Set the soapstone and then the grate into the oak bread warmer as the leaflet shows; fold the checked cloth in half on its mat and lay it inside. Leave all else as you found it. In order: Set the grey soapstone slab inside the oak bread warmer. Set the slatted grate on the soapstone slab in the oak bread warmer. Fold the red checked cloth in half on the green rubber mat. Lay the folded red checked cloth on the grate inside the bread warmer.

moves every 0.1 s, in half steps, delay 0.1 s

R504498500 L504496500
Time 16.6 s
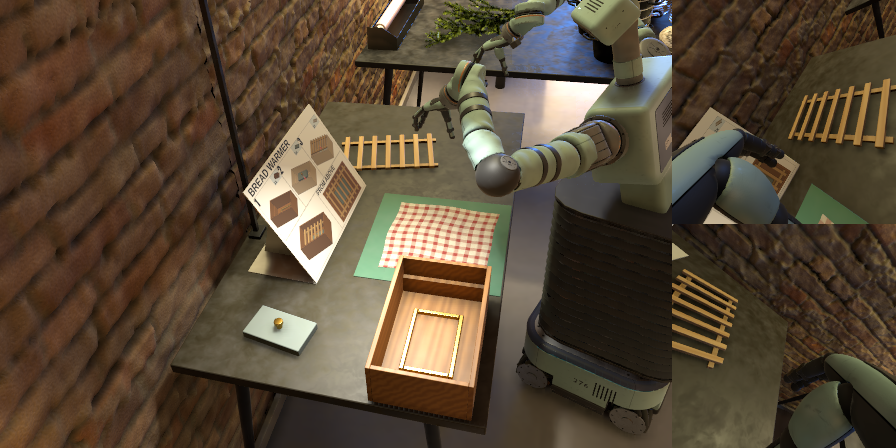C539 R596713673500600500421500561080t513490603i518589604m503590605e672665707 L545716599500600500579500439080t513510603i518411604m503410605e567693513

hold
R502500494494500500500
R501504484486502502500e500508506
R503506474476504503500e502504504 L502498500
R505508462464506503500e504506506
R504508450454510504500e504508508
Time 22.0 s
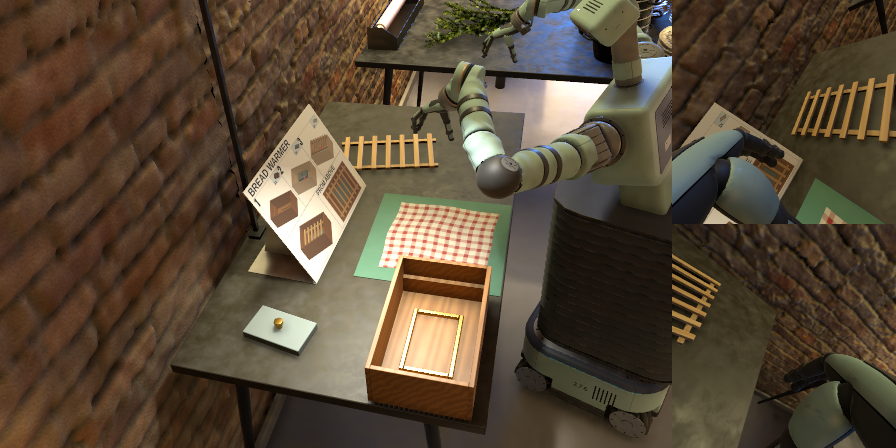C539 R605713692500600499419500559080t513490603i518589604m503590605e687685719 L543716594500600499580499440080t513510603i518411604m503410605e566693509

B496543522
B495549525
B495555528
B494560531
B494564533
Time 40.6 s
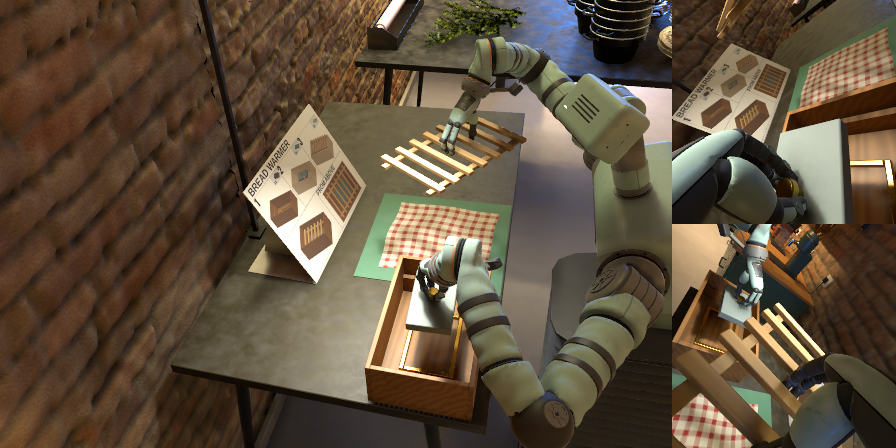C539 R553695547500600500421500438054t513506604i517573605m503574605e610684615 L527730466501600500547500412010t513473604i518450604m503451605e558712380

L502556500500504502500
L502562500500506502500
L502558500e508556504
L502550500
L504542500
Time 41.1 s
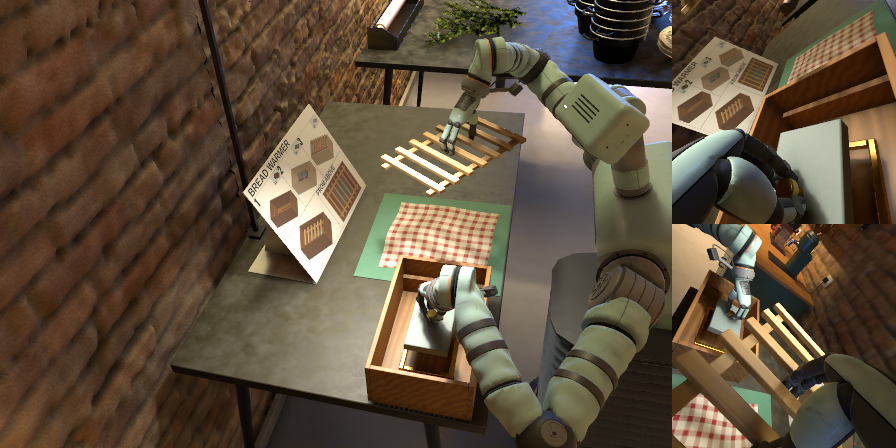C539 R553695547500600500421500438054t513506604i517573605m503574605e611684615 L527747466500600500543500410010t513473604i518450604m503451605e560724379

L504532500
L504520500500502500500
L502506500
hold
hold
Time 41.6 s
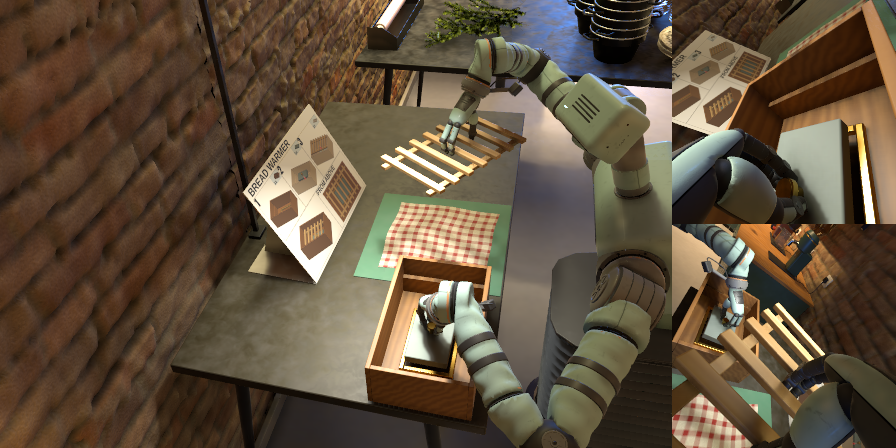C539 R553695547500600500421500438054t513506604i517573605m503574605e611684615 L527756466500600500543500410010t513473604i518450604m503451605e563731379

hold
L504494500498498502500
L504498500494496504500
L504500502492496504500
L504502502494498504500
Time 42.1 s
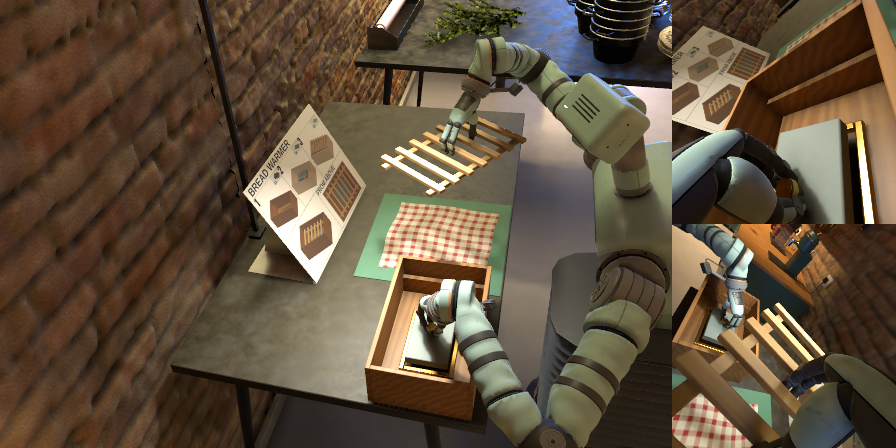C539 R553695547500600500421500438054t513506604i517573605m503574605e611684615 L527757466499600497544498410010t513473604i518450604m503451605e562731379

L506502502496498504500
L506502500
L504502500
L502504500
L502502500
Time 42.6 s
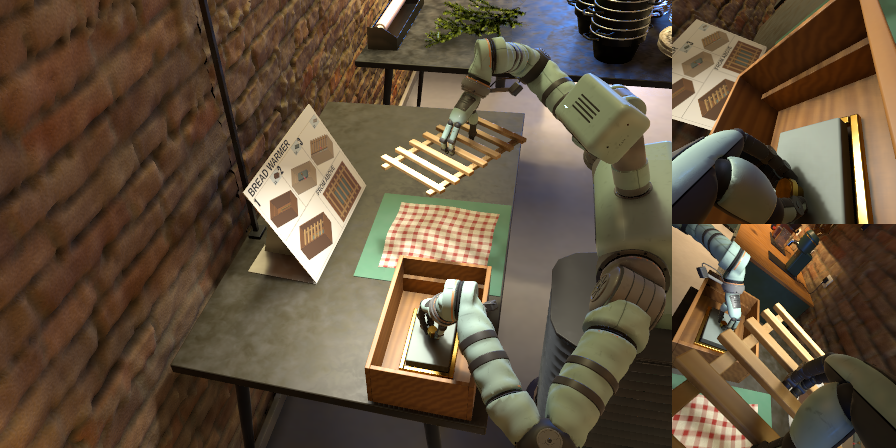C539 R553695547500600500421500438054t513506604i517573605m503574605e611684615 L527759466497600494546496411010t513473604i518450604m503451605e562731380

L504498500
hold
hold
Lt501488497i499507498
L502496500498500500500t500494499i500503499m500502499
Lt500501500i501500500m500499500
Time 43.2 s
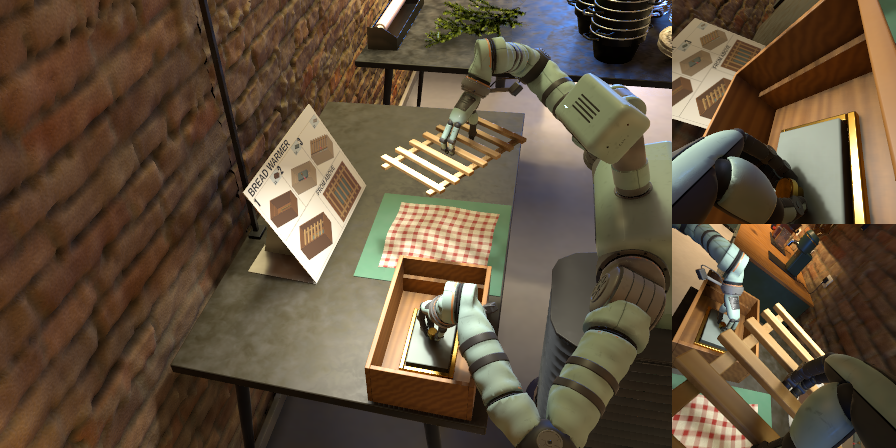C539 R553695547500600500421500438054t513506604i517573605m503574605e611684615 L527761466497600494546496411010t513473604i517450604m503451605e562732380

Li500499500
Lt500502500i500499500m500498500
Lt500502500i499498500m500498500
Rt502521497 Lt500503500i500497500m500497500
Lt500508500i500490500m500489499
Lt500507500i500490500m500489499
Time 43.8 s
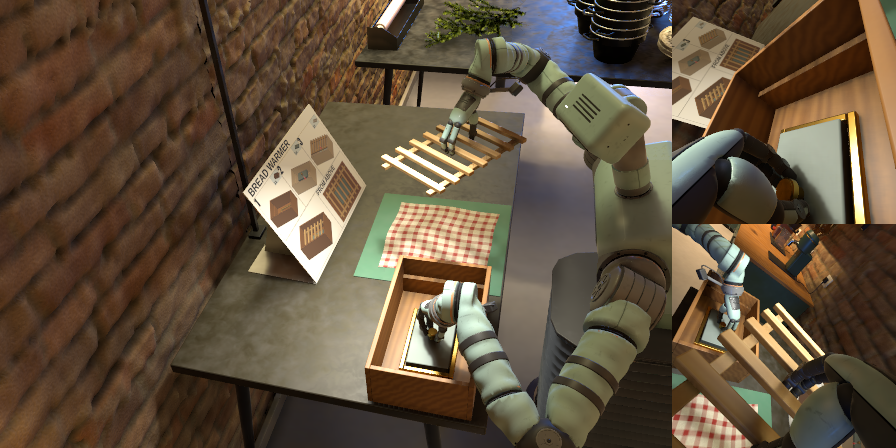C539 R553695547500600500421500438054t513506604i517573605m503574605e610684615 L527761466497600494546495411021t513478604i518444605m503446605e562732380

Li500494500m500492500
hold
hold
hold
R502496496500498500500 L502486500
R500498492500494500500 L502470500
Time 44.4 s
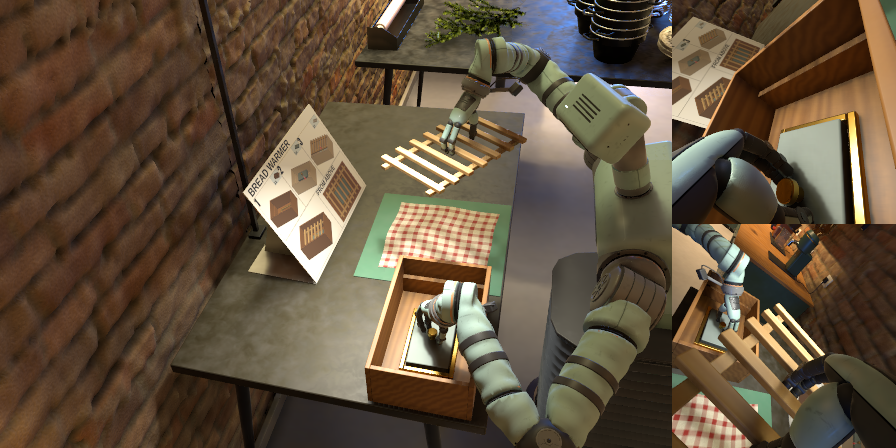C539 R553695547500600500422500438054t513506604i517573605m503574605e610684615 L527760466498600494546495411033t512483604i518438605m503437605e562732380

R499502488500490502500 L502446500
R497504484500486502500 L502422500e480456503
R495508476500482500500 L500408494e482446503
R494512468500478500500 L495404484502498500500e492438496
R486522449500480500500 L488422465502490500500e511444485
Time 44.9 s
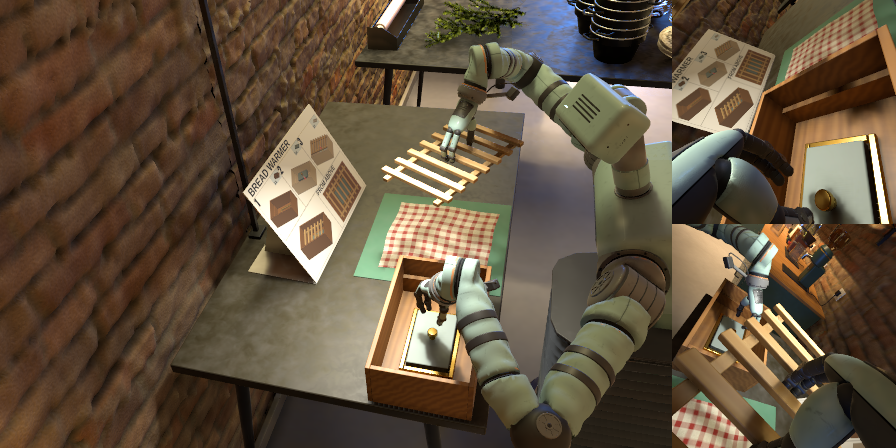C539 R551697542500600500430500428054t513506604i517573605m503574605e606686613 L527742465497600494546496411033t512483604i518438605m503437605e558721380

R478534427500482500500 L479452443502478500500e534460470
R474540411500484502500 L470476426502472500500
R475544407498484502500 L466490418502470500500
R472542409498484500500 L466494418502470500500e548490470
R472542411500486500500 L466492418502470500500e537512478
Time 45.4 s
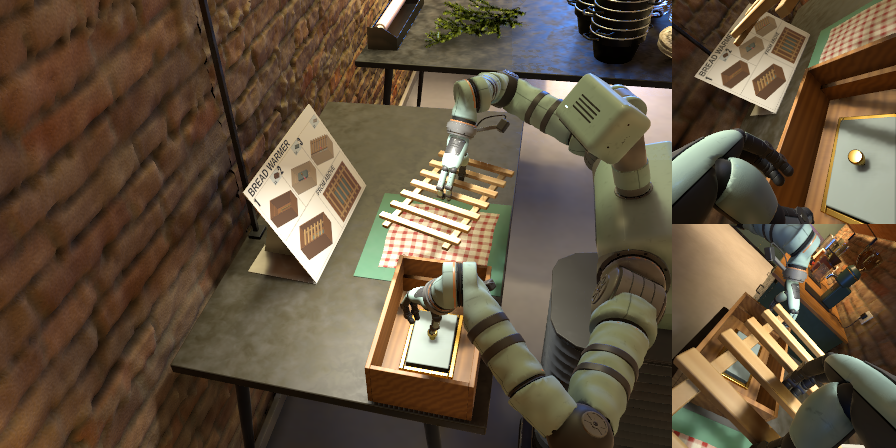C539 R545708521500600500444500417054t513506604i517573605m503574605e589691603 L519733448499600496565497424033t512483604i518438605m503437605e568709372

R472544411500486502500 L464492418502470500500
R472544411498484502500 L464492418502470500500
R474540411498484502500 L466492418500470500500
R474542411498484502500 L468492418500468500500
R474542411498484502500 L468492418500468502500
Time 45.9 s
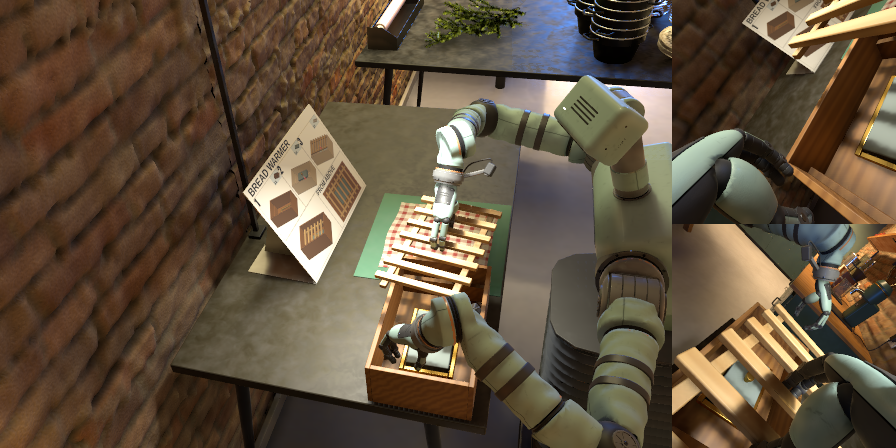C539 R537721496500600500456501410054t513506604i517573605m503574605e573699583 L509732425500600498583499445033t512483604i518438605m503437605e578714366

R474544411498486502500 L466494418500470502500
R476542419498486502500 L468494422500472500500
R477538429500486502500 L471494429500474500500e498506502
R484532449500492502500 L480494451500480500500
R495528474 L493496480
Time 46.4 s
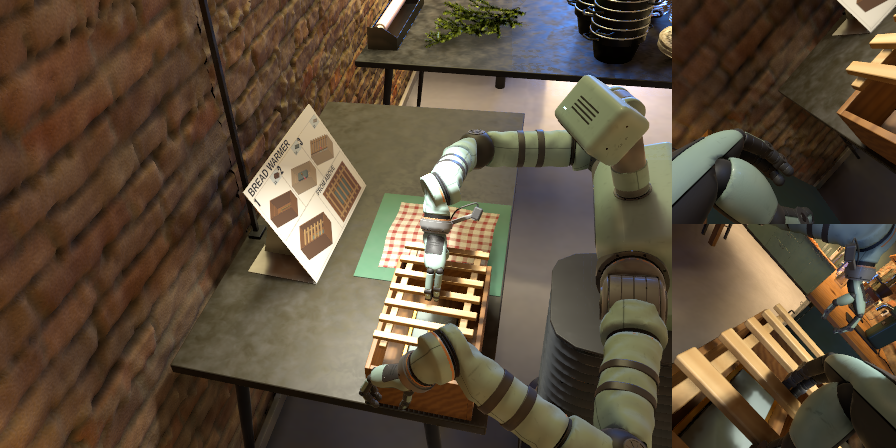C539 R529734472501600501470501405054t513506604i517573605m503574605e565708559 L499730403501600500595499469033t512483604i518438605m503437605e581716365

R500520494498500502500
hold
hold
R502496500
hold
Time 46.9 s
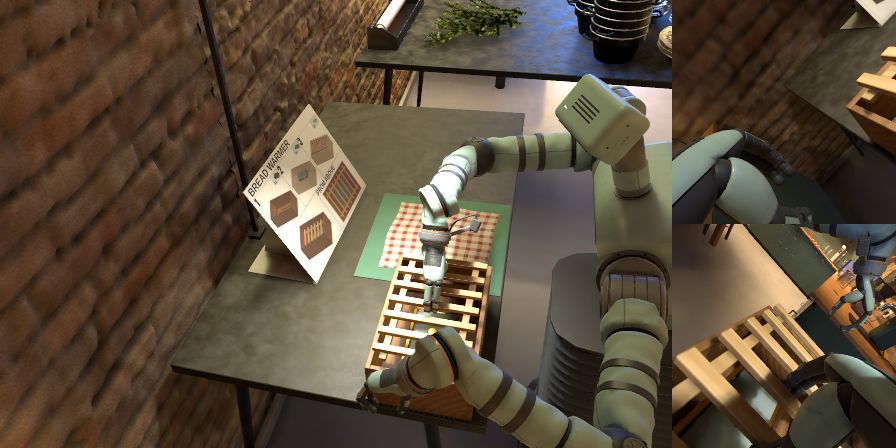C539 R529737471500600500470500405054t513506604i517573605m503574605e565710558 L499730402501600499595499470033t512483604i518438605m503437605e581716365

R502500500500498500500 L504496500
R502510502500496500500
R502518502500496502500t500521498m501493500
R502522502
R502522500
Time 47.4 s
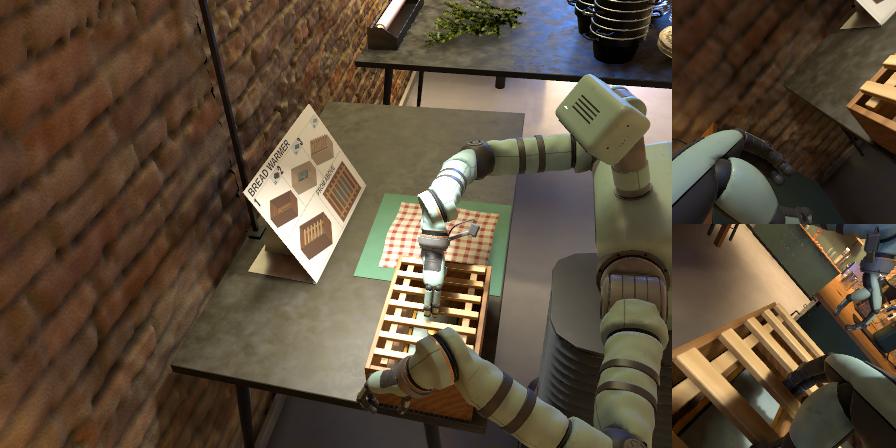C539 R529741471499600500472500404054t513506604i517573605m504574605e565713558 L499731402501600499595499470033t512483604i518438605m503437605e581716365

R504522500498500500500
R504530502
R502532502
R502532502
R504526502
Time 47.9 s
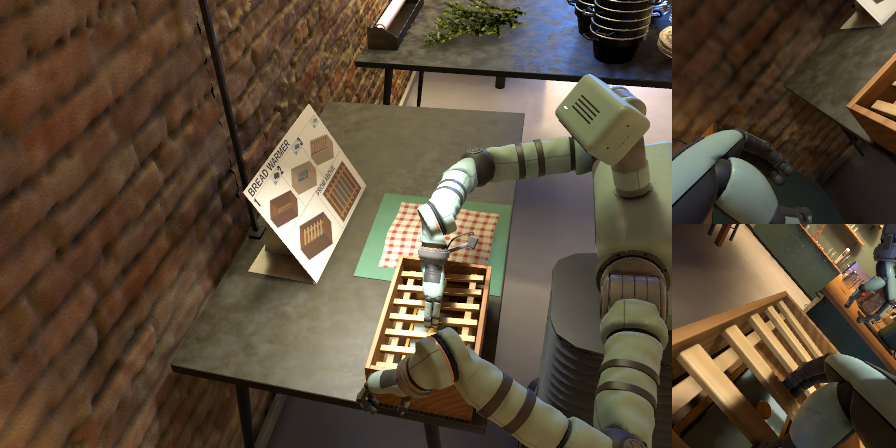C539 R528750471500600499472499404054t512506604i517573605m504574606e566718558 L499731402501600500595499470033t512483604i518438605m503437605e581716365

R504516500
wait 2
Ri500487499m499494499
R502500502t501510500i500494500m500497500
Rt500499500i500501500m501500500
Rm501501500
Rt500499500i500502500m500502500
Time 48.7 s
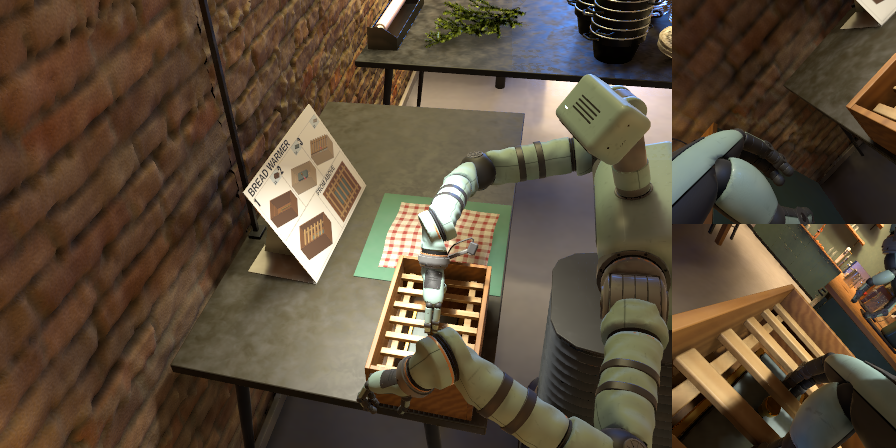C539 R529753471500600500472499404056t512505604i518574605m504574606e566721558 L499730402501600500595499470033t512483604i518438605m503437605e581716365

Rt500498500i500502500m500502500
Rt500497500i500503500m500504500
Rt500491500i500508500m500508500
Rt500492500m499507500
Rt500495500
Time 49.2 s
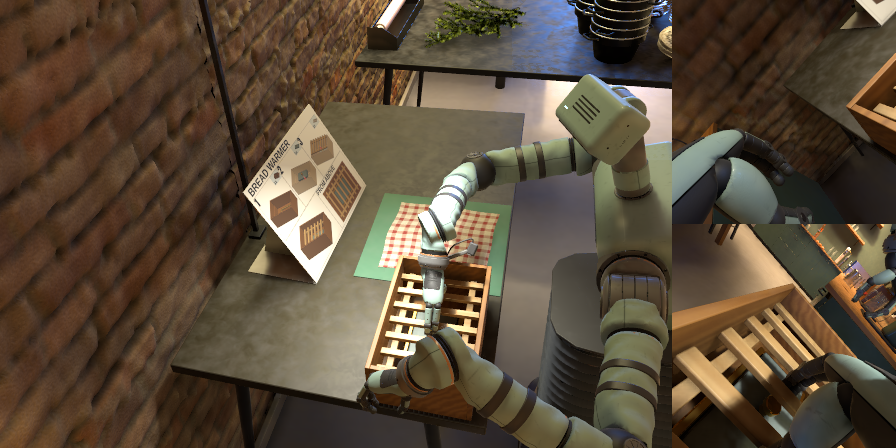C539 R528754471500600500472499404069t512498605i518580605m505580606e567722558 L499730402501600499595499470033t512483604i518438605m503437605e581716365

hold
R504486500
R504470500
R502446502
R502426502i500499500
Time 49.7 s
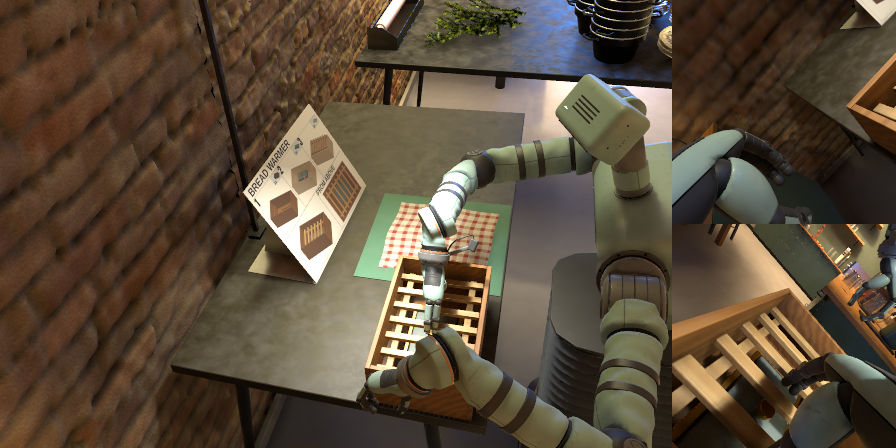C539 R529750471499600499472499404075t512495604i518583605m504583606e566720558 L499731402501600500595499470033t512483604i518438605m503437605e581716365

R497424514500506500500t501503501i500497501 L501496516
R490436532500516500500t501507501i500495501m500498500 L496498538
R484460549500524500500t500501500i500499500m500501500 L491496560
R479482565500530500500t500505501i500496501m500498500 L486496575e465462518
R477494571500534500500t500499499i500500499 L484498583
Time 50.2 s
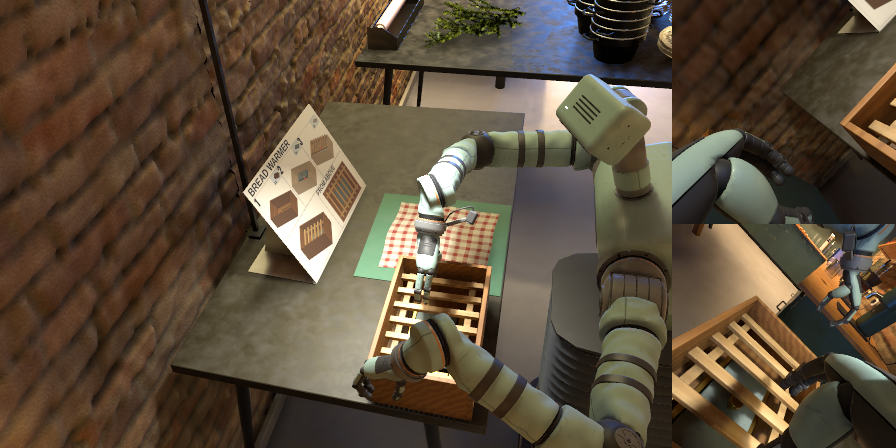C539 R525735479500600500459499409069t513499605i518580606m504583606e566709563 L497731412501600499595499470033t512483604i518438605m503437605e578712366

R477498571500536500500t500501500i500499500m500499500 L486498583
R477498569500536500500t500506500i500497500m500498500 L488500582
R475496569500536500500t500502500i500498500m500496500 L486498581502502502500
R475496569502536498500i500497500 L484498585e427544553
R476496571502536500500t500501499i500498499m500496499 L484498585
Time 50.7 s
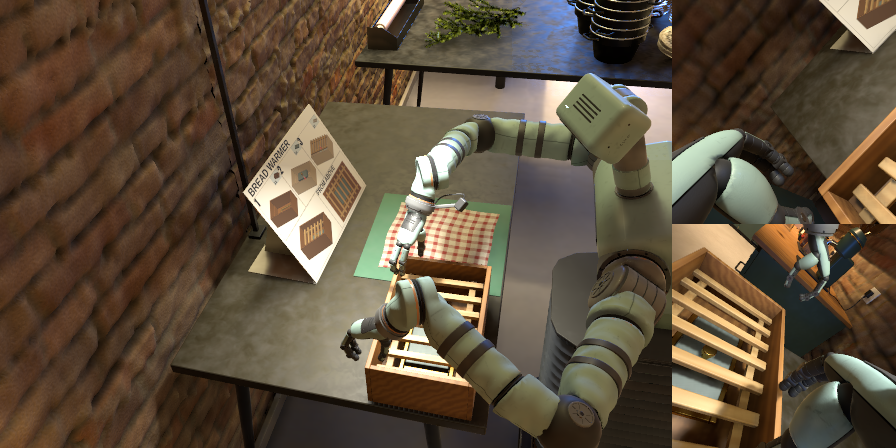C539 R518734498500600500431500428062t513503605i518576606m504579606e570706577 L492732434501600499595499470033t512483604i518438605m503437605e565707374

R476496571500534500500i500497500m500495500 L486498585
R477496569500534500500t500502500m500495500e513502527 L488498586
R477498569500536500500m500499500 L486498583
R477496569500536500500t500506500i500495500m500498500 L486498583
R475496571502536500500t500502500i500499500m500497500 L486498583502502502500
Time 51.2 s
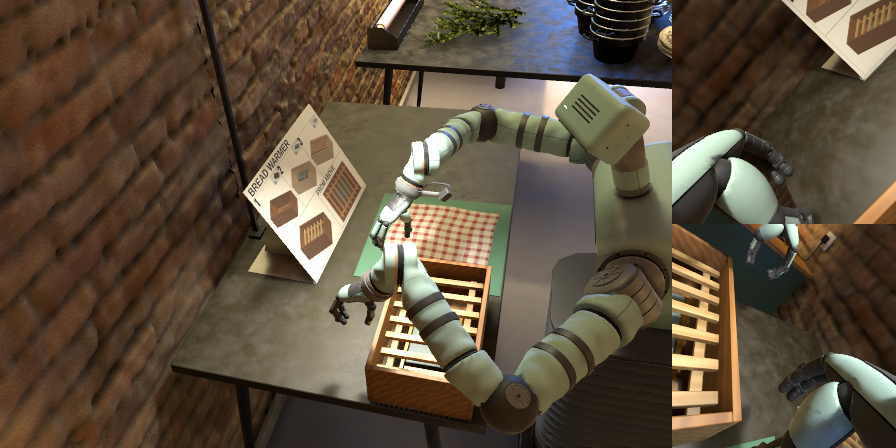C539 R510735517501600499410500456056t513504605i517573606m504574605e574705586 L487732458501600499595499470033t512483604i518438605m503437605e548714390

R477496571502536500500t500503500i500497500m500495500 L486500581
R477496569500534502500t500503500i500497500m500495500 L486500581
R477496569500534502500t500504500i500497500m500499500 L486500583
R477498569500536500500t500509499i500494499m500498499 L486500583
R477496571502536500500t500503500i500497500m500497500 L486498583i500499500
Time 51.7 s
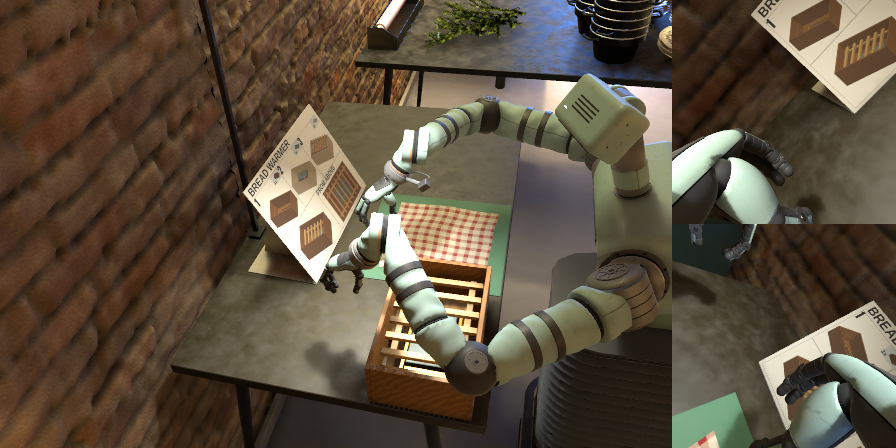C539 R502734537500600499401500488046t513510605i517569606m504569605e578702592 L481733481500600500595500469033t512483604i518438605m503437605e537716410

R477496569502536500500t499500500i500499500m500499500 L486498581
R477496569500536500500t500505500i500496500m500497500 L486500581
R477498565500534500500t500502500i500497500 L486500577500502502500
R479498559502530500500t500503500i500498500m500499500 L489498570
R484496545502524502500t500507499i500495499m500496500 L491498554
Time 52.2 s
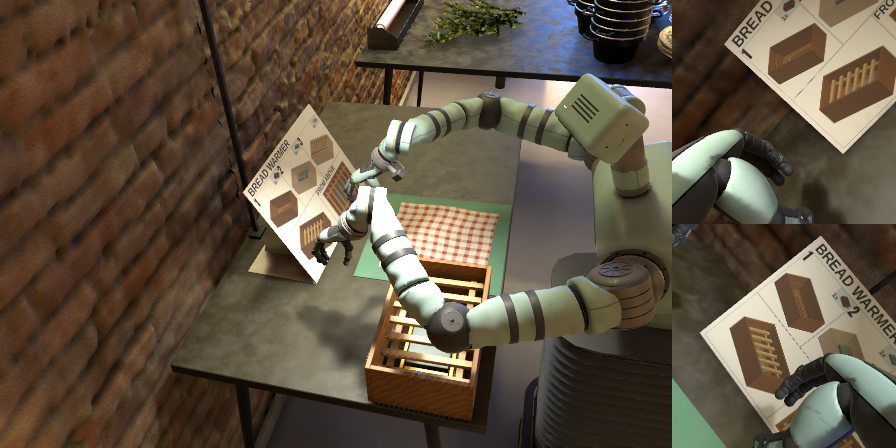C539 R494735557501600499403501524036t513515605i517563605m504566605e579700593 L476734505500600499595500468034t512484604i518437605m503437605e531715435

R491494530502516502500t500499500i500499500m500499500 L494498536
R497496516500508500500t500506499i500496500m500498500 L499498520
R502496506500504500500t500498500i500502500m500498500 L502498506
R502496500t500498500
hold
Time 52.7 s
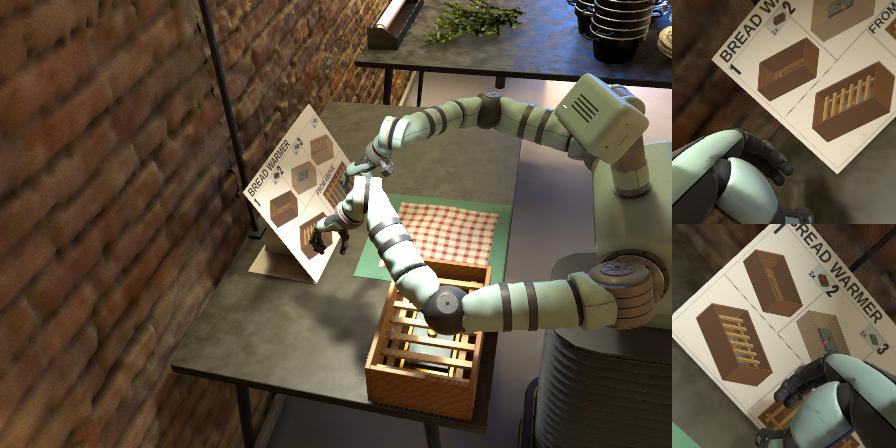C539 R492734562500600500405501532031t513519604i517561605m504563605e579700593 L475734510500600499595500468034t512484604i518437605m503437605e531714441

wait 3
R502498498
hold
hold
R502496498
B497497500
B489489500
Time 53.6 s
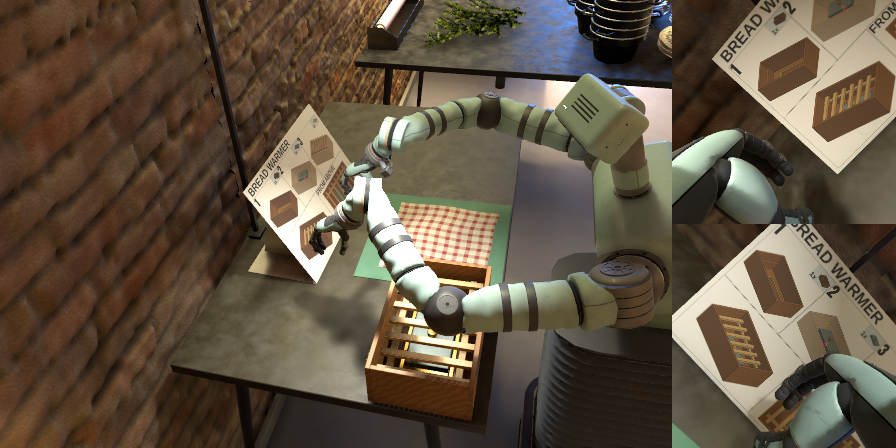C539 R492735561501600500405501532034t513516604i517563605m504562605e579700592 L475734510500600500595500468034t512484604i518437605m503437605e531714441

B480479501
B471470501
B464463500
B461459500
B460458501
